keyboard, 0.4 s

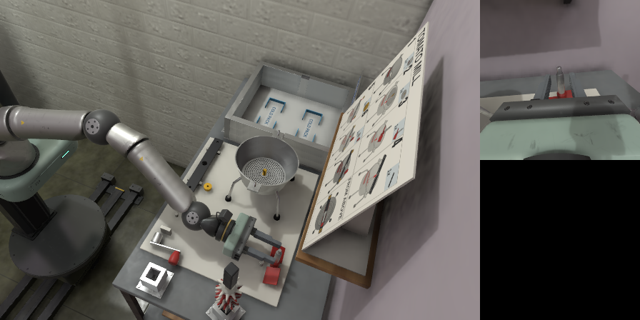R 146 835 377, 92 8 -39, -39 0 -92, 36. Base. Camera 918, 6 78 63, 100 -7 0

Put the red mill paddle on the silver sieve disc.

> a4 r10 w1 i3 q5 j10
